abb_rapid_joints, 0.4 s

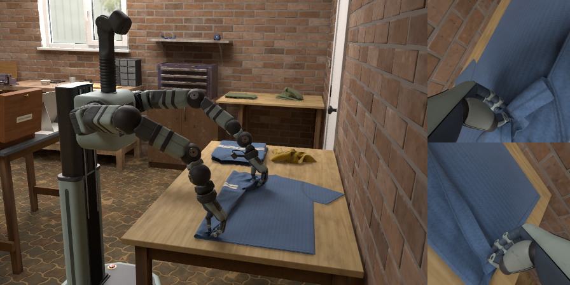R joints 107 37 39 70 38 -14 -50, 585 -338 822, -30 0 -95, 95 2 -30, 2, tips 14 34 103, 17 48 105, 3 48 105, -10 47 102. L joints 101 6 29 54 17 -18 -37, 676 127 824, -10 4 -99, -94 33 11, 3, tips 12 -33 104, 18 -48 105, 3 -49 105, -10 -48 102. Torso joints 704. Base. Camera 849 -1475 1438, -22 94 -26, 97 23 2
T_ROB_R: MoveAbsJ [107.0,37.1,38.6,70.2,37.8,-14.1,-50.0], vmax, fine, tool0;
T_ROB_R: g_MoveTo 1.9;
T_ROB_R: Set_thumb [13.5,33.7,103.3];
T_ROB_R: Set_index [17.0,48.2,105.0];
T_ROB_R: Set_middle [3.4,48.2,104.7];
T_ROB_R: Set_ring [-10.1,46.8,102.2];
T_ROB_L: MoveAbsJ [101.2,6.2,29.3,53.6,17.2,-17.8,-37.2], vmax, fine, tool0;
T_ROB_L: g_MoveTo 3.3;
T_ROB_L: Set_thumb [11.8,-32.6,103.9];
T_ROB_L: Set_index [17.6,-48.1,105.5];
T_ROB_L: Set_middle [3.5,-48.9,105.3];
T_ROB_L: Set_ring [-10.2,-48.3,102.5];
Set_torso [704.5];
Set_base [0.0,0.0,0.0];

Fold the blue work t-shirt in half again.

T_ROB_R: MoveAbsJ [107.9,40.4,39.0,75.3,34.3,-7.3,-49.8], vmax, fine, tool0;
T_ROB_R: g_MoveTo 17.2;
T_ROB_R: Set_thumb [12.7,23.1,104.1];
T_ROB_R: Set_index [17.7,54.8,105.0];
T_ROB_R: Set_middle [3.2,55.1,104.9];
T_ROB_R: Set_ring [-10.2,55.1,102.2];
T_ROB_L: MoveAbsJ [101.2,7.5,29.8,55.6,15.3,-14.2,-37.4], vmax, fine, tool0;
T_ROB_L: g_MoveTo 16.2;
T_ROB_L: Set_thumb [12.7,-24.0,104.8];
T_ROB_L: Set_index [17.3,-54.8,105.2];
T_ROB_L: Set_middle [3.4,-54.6,105.7];
T_ROB_L: Set_ring [-10.2,-54.8,102.5];
Set_base [0.0,0.1,0.0];
